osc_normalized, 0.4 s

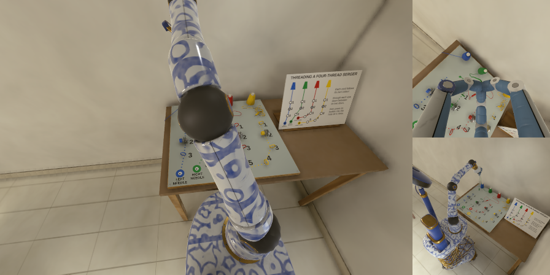R 665 147 1139, 58 1 -82, 22 -96 15, 0, tips 0 -5 135, 6 5 135, -7 4 135. Base. Head -7 51. Camera 15 142 1430, 62 -7 -78, -11 -99 0

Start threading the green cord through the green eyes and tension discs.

[0.023, -0.047, -0.049, 0.000, 0.000, 0.000, 1.00, 0.000, 0.000, 0.000, 0.000, 0.000, 0.000, 0.000, 0.000, 0.000, 0.000, 0.000, 0.000, 0.000, 0.000]
